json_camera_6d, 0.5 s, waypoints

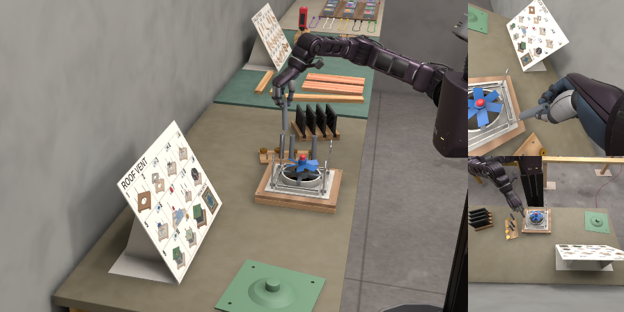R 162 -168 1973, 4 92 39, -92 19 -35, 10, tips 11 25 106, 18 47 106, 6 49 107, -8 34 56, -18 33 50. Base. Camera 951, 2 -90 -43
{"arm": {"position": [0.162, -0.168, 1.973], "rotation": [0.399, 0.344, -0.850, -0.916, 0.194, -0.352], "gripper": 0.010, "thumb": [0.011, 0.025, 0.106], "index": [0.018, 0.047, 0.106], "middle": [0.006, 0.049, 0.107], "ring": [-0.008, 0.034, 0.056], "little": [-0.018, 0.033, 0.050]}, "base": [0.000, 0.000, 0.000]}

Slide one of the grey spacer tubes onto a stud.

{"arm": {"position": [0.162, -0.163, 1.976], "rotation": [0.400, 0.353, -0.846, -0.916, 0.193, -0.352], "gripper": 0.000, "thumb": [0.011, 0.033, 0.103], "index": [0.018, 0.044, 0.105], "middle": [0.005, 0.040, 0.103], "ring": [-0.008, 0.034, 0.056], "little": [-0.018, 0.033, 0.050]}, "base": [0.000, 0.000, 0.000]}
